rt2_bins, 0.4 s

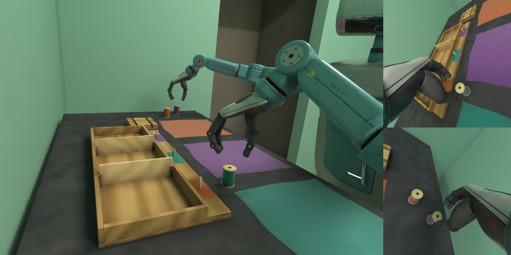R 624 -640 889, 0 0 -100, 89 -45 0, 46, tips 15 16 124, 24 77 126, 6 77 126. L 558 108 896, 0 0 -100, -89 45 0, 46, tips 15 -16 125, 24 -78 125, 7 -77 125. Base. Camera 735 597 1087, -15 -95 -28, -99 14 7

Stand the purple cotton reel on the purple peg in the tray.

0 129 125 97 128 128 128 133 128 128 128 128 128 128 128 128 128 128 128 128 128 128 128 131 128 128 128 128 128 128 128 128 128 128 128 128
